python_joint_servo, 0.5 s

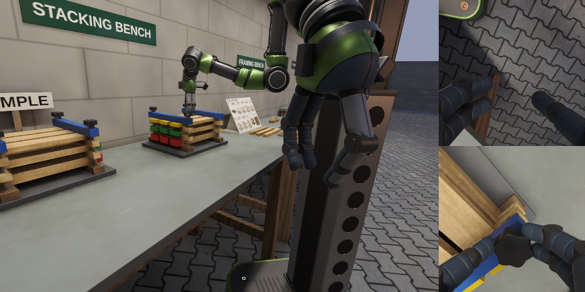R joints 9 -8 116 -38 -93 -115, 404 -342 207, 0 1 -100, -14 99 1, 28, tips 0 -24 145, 12 18 146, -12 25 147. L joints 40 -11 128 -32 -91 -133, 295 476 259, 0 0 -100, -9 100 0, 37, tips 0 28 145, 12 -26 146, -12 -27 147. Torso joints 816. Base. Camera 460 710 354, -18 -94 -28, -98 18 4
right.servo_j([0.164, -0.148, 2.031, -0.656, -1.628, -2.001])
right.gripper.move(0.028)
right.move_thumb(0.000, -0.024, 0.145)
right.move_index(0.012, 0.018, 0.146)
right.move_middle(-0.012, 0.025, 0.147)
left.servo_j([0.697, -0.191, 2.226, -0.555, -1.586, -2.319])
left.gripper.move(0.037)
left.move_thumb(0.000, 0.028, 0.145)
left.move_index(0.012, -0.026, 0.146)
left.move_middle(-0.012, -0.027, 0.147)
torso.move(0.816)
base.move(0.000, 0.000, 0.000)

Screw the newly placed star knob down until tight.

right.servo_j([0.154, -0.118, 2.004, -0.691, -1.701, -1.903])
right.gripper.move(0.012)
right.move_thumb(0.000, -0.013, 0.141)
right.move_index(0.012, 0.011, 0.143)
right.move_middle(-0.012, 0.012, 0.143)
left.servo_j([0.694, -0.189, 2.223, -0.557, -1.587, -2.317])
left.gripper.move(0.038)
left.move_middle(-0.012, -0.026, 0.146)
